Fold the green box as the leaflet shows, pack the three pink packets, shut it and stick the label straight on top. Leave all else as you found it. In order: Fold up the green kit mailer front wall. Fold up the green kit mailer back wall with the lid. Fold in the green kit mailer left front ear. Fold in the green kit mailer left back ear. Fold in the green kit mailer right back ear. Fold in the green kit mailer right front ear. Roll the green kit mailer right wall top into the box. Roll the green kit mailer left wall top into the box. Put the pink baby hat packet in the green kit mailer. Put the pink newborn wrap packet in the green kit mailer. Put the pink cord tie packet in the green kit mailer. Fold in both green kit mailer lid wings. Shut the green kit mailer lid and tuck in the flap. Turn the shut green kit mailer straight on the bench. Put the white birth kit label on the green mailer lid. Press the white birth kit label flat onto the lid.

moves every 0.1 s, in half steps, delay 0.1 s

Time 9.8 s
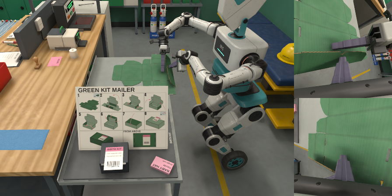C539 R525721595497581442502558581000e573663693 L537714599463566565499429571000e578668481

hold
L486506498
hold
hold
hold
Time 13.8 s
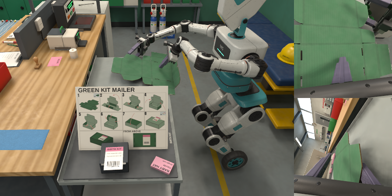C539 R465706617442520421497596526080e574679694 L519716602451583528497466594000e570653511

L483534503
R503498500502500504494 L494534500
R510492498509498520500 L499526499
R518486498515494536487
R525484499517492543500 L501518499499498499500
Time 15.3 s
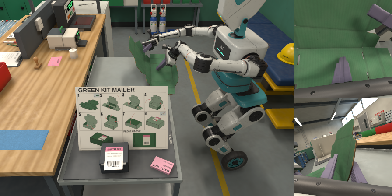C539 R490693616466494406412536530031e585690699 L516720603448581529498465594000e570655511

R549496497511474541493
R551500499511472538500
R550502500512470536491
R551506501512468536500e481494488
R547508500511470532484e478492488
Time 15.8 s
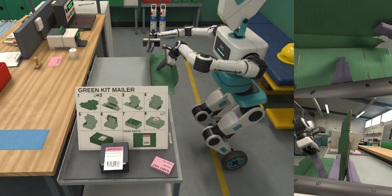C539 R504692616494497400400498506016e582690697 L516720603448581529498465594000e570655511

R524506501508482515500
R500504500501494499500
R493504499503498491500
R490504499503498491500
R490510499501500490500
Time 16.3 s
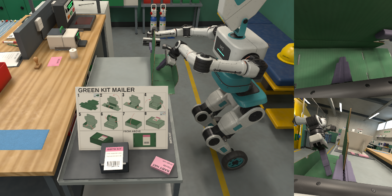C539 R506692616502499400400493498002e579690695 L516720603448581529498465594000e570655511

R493516499501500490500
R496518499
hold
hold
R493518499
R490518499 L501510496
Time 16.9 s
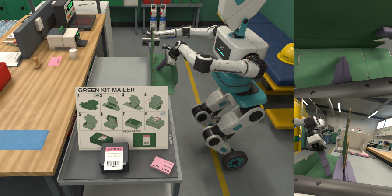C539 R505692616502499400400496498002e578690694 L516720603448581529498465594000e570655511

R493518499501498496500 L509478484500502492500
L522444468502504486500
L538430448505508480500
L553442429506512473500
L560450422508512471500
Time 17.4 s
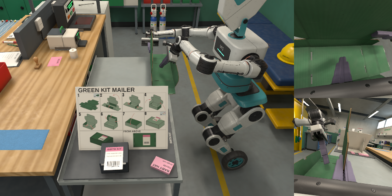C539 R504692616502499400400497498002e577690693 L525708591462586534498462593000e574651497

L566460422508512471500
L573476423505512474500
L580492424502510480500e543504420
L586500427502508483500
L582510431501506484500
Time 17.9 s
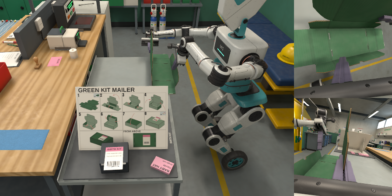C539 R504692616503499400400497497002e577690693 L545701570483589542499458591000e585652474

L558540450500504486500
L530568471500504492500
L504580482
L478570485
L442530489
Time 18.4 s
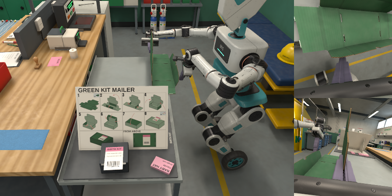C539 R504692616503499400400497498002e577690693 L551717562490590542499457590000e590662465

L416490495499500499500
L416476528
L432480563
L471492580e459484563
L509504580e473484549
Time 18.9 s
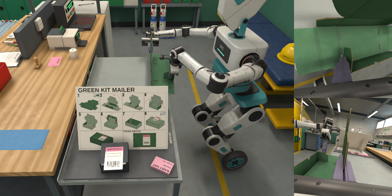C539 R504692616503499400400497497002e577690693 L534714572491591542499458591000e579660480

L531512563
L532508539
L490474507504498501500
L447442480507498501500
L436434451516496507500
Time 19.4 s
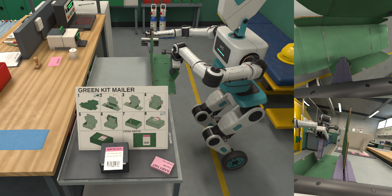C539 R504692616503499400400497497002e577690693 L534709579489589544498456590000e577657484

L443442429526494511500
L438462420526494511500
L427484420521494509500
L420498424519496507500
L417508427516496504500
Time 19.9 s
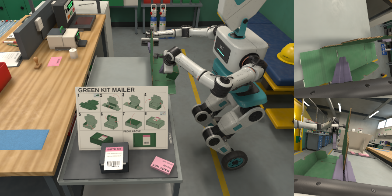C539 R504692616503499400400497497002e577690693 L515700558479576561499437578000e586664470

L418520444513496504500
L423532468510498504500
L437554506
L460570537500498503500
L501560537499496504500
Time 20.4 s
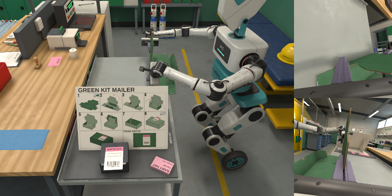C539 R504692616503499400400497497002e577690693 L497711553477571566499431573000e581673477

L537538522497494506500
L556518514492486514500
L560508515485480522500
L555500530479480525500
L544500544475482523500
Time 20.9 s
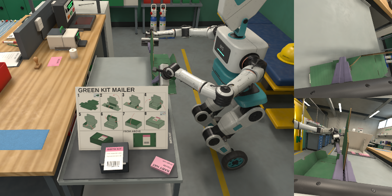C539 R505692616503499400400497497002e577690693 L511716559456572554499440580000e589670466

L533500556474486519500
L522500562474490513500
L503500564479494510500e451476569
L485502563487496507500e458480568
L470506552494498503500e466492562
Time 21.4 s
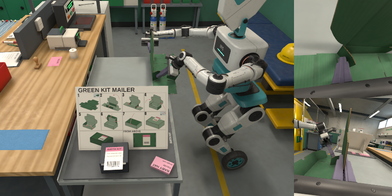C539 R505692616504499400400497497002e577690693 L514716575442574534498457590000e578662481

L466502536494500503513
L493472510483496515500
L529442486467492529537
L537438469459490535500
L530458457456490535540
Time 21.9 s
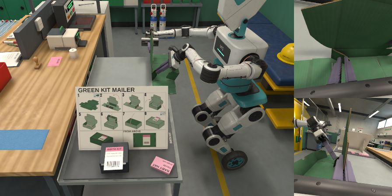C539 R504692616503499400400497497002e577690693 L515708577430569518500474597021e575656490

L526492458460492537528
L523516467470496535500
L514516483484498520500
hold
hold
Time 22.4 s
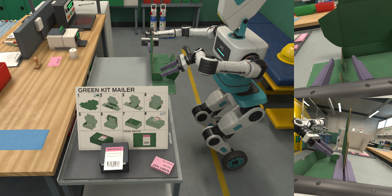C539 R504692616503499400400497497002e577690693 L521706569413550498498500600059e573650499

hold
hold
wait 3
L500528500502498504494e495510514
L499552501502496507477
L484548502499498504500
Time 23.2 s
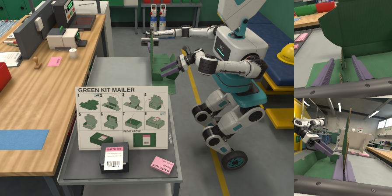C539 R504692616503499400400497497002e577690693 L521709569413549498497500600059e573651500

L469530498499500501464
L460514498
L459504500
L470504499500500500492
hold
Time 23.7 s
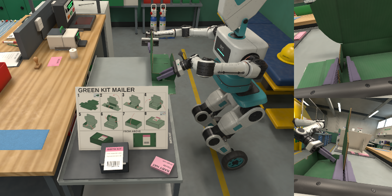C539 R504692616502500400400497498002e577690693 L512716569412547497496500600015e571656501

hold
hold
L497502500499500501484
hold
hold
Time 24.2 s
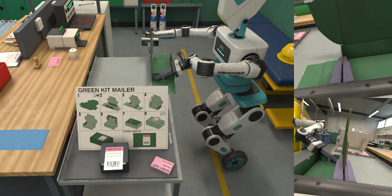C539 R504692616502500400400497498002e577690693 L512716569412547497497500600002e571656501

hold
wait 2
R500514500500500497518 L497506500
R500510500 L497510500
R500508500 L497512500
R497496509
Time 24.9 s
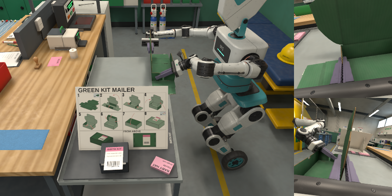C539 R505693616503500400400498497020e577690693 L512716569412547497497500600002e572656501

R496494551
R494498594501502496500
R494500605508510480500
R496502592514520461495
R491510565520532444500
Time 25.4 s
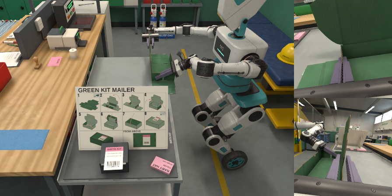C539 R504692637495506400401513506020e582685699 L512716569412547497497500600002e571656501

R483520539525540433480
R478528518528542427500
R472532506526542426500
R472538501525542427500
R476544496528542427500
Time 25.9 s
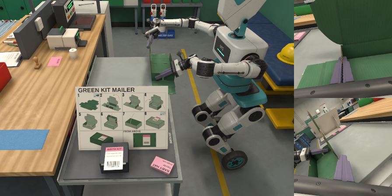C539 R498700642473542413440563549000e591676706 L512716569412547497497500600002e571656501

R481562482528544427500e470478485
R492578471524542431500e464486480
R518564478517532453500e493490496
R541540489512524476500
R554516496511522500500
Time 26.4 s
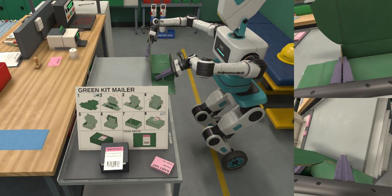C539 R500715638476570433496568573000e588672705 L512716569412547497497500600002e571656501

R558506491513520518500
R553502476519520526500
R547500459525518526500
R537500444525512521500
R525500438524508515500
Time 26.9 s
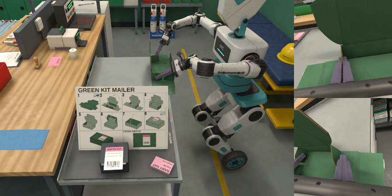C539 R514716630450573454497552586000e602669712 L512716569412547498497500600002e571656501

R505500436517506511500
R487500438512504508500
R473504447
R471502461
R503472489500500497500
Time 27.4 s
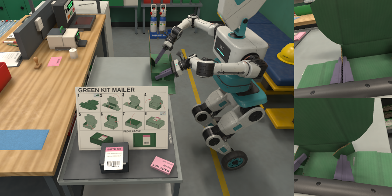C539 R511716615444574463497542591000e586671704 L512716569412547497496500600002e571656501

R540438513501498493500
R563432535501492482500
R572446549502486469500
R579464553500482465500 L501512499500500500500
R586480554499482463500
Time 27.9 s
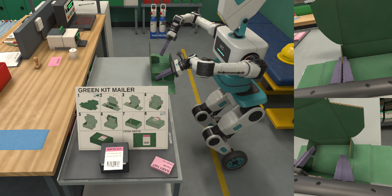C539 R527701624463584460497542591000e595666709 L512716569412547497496500600002e571656501

R592496551500484465500
R592510545500484467500
R575534537501488473500
R550556528501492482500
R516572518501494490500
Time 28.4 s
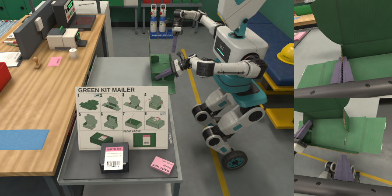C539 R547705634489590457497543590000e605666713 L512716569412547497496500600002e571656501

R483572512
R445546503500500497500
R419514490
R421500458e413502467 Le499508501
R439498431
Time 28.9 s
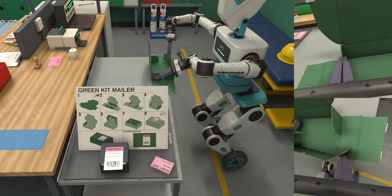C539 R534717632494590457497543590000e595668709 L512716568412547495494500600002e571656502

R476498417
R512502418
R531500435 L503512503
R533496462
R510466504496502504500
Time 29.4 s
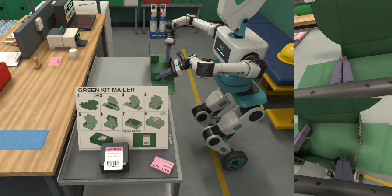C539 R536716614493590458497542591000e584668703 L511716569412547497497500600002e571656501

R486436541490504507500
R482434568483508512500
R490448584476510516513
R497474591475510515500
R503500593475508512500
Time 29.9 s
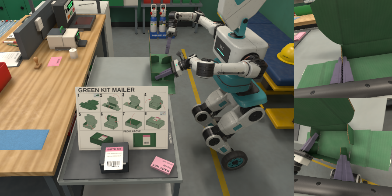C539 R533702633478580444498557582010e607666713 L511716569412547497497500600002e571656501

R505524593476506508500e602496520
R507540595479504502500e581500510
R507548595479502502500
R507548595480502503507
R508550593482502502500
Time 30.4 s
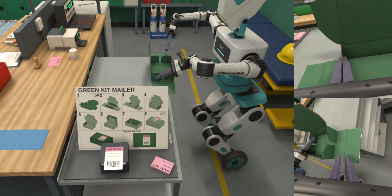C539 R535712659472565429498573568020e629665716 L511716569412547497496500600002e571656501

R510546586482500502500
R506528552490500502500
hold
R499502499501500499500
hold
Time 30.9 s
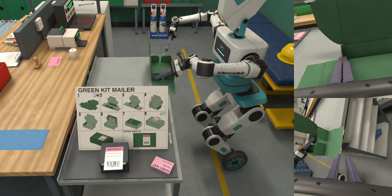C539 R537718671471558424498579561020e630665716 L512716569412547497496500600002e571656501

hold
R500536492490498499500 L501512501497500500500
R499568480479498499500 L503512503494500500500
R498566462480500501500 L503514503
R500544445489500500500 L501516501494500500500
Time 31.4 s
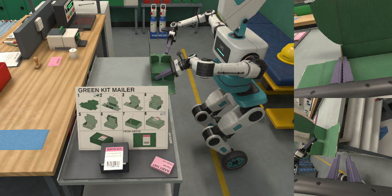C539 R537729667472549418498585552020e624667716 L512716569412547497496500600002e571656501

R503504442
R500464450499500499506
R498434465500500500500e523500502
R492420473502498504527e523502502 Le498498514
R478422474507496513500
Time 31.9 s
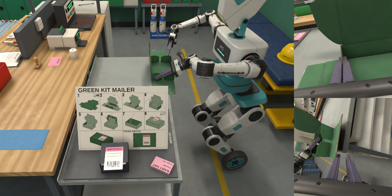C539 R536718654472548417496586551023e627667716 L511716569412547496496501600002e571656502

R464434468513492524540
R458448460522484535521 L503516503
R461460454528476540509
R465468450532472542500
R469474446535468539500
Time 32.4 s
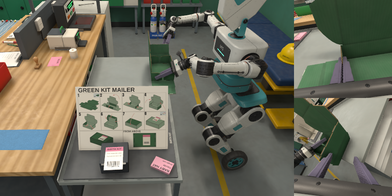C539 R527704643470557424460565564072e619667715 L511716569412547495495501600002e571656502

R471484437535468533500
R474496429533468526500
R478516424527474512500
R480532428521482501500e416496470
R486532451526492511500e446492476
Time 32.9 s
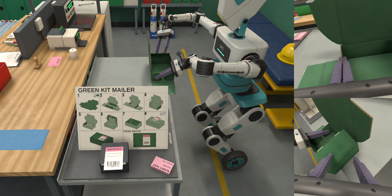C539 R520705624478572435432537564072e597667710 L511716569412547495495501600002e571655503

R492530479535498524500e480494489
R497524497543500533500e486492492
R496524502552500532500e471490487
R493522504557496529500e453486474
R492518509559490525500e442482465
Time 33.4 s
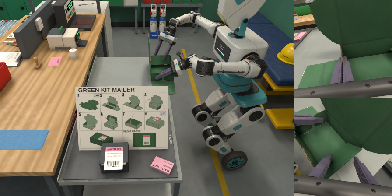C539 R519710622456585470427487567073e588664705 L511716569412547495495501600002e571655502

R489514512558486514500
R488510513557482504500
R490508513549480497500
R495508514542478493500
R502510516532478495500
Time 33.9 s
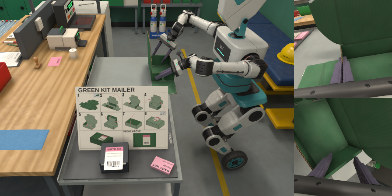C539 R517711624454589504423458547072e572658692 L512716568412547492491501600002e571656504

R503510511520480499503
hold
hold
hold
hold
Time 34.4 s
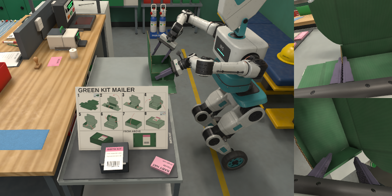C539 R517711625454589506420456541075e572658692 L512716569412547493493501600002e571656504

hold
hold
R489510509515478495500
R478508512522466491500
R482510508518472501500
R493514507512482511500
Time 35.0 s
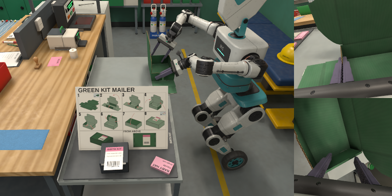C539 R514711625455589507416455530075e571658691 L512716568412547490489501599002e570656506

R500514508508486515497
R500516508509486517500
hold
R499514507512486508500
hold
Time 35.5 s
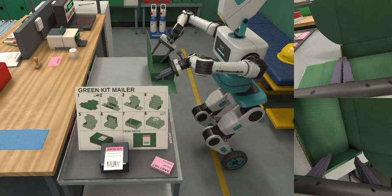C539 R515711626448585506419449529077e573659693 L512715569412546490490501599002e570656506

hold
R499514507511488505507
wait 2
R493510504496506502500
R490508502479524496490
R490504499469536495496e509500508
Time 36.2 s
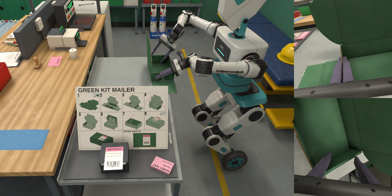C539 R514712626448585504421450537073e574660694 L511716569412547492491501600002e571656504

R494500497467540497489
R497500500466544498500
R497504500466546501489
R497504500468546502500
R497504500468548502479
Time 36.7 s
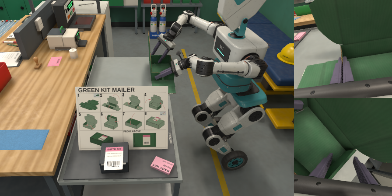C539 R513712625450586497446471579062e576662697 L511716570412548496496501600002e571655503

R497504500468546502500
R496504499469544501460 L503516494496502502518
R490508499472540501460
R486514498479532502472 L508512494499500499500
R490512496489516500500 L532484498511498483500
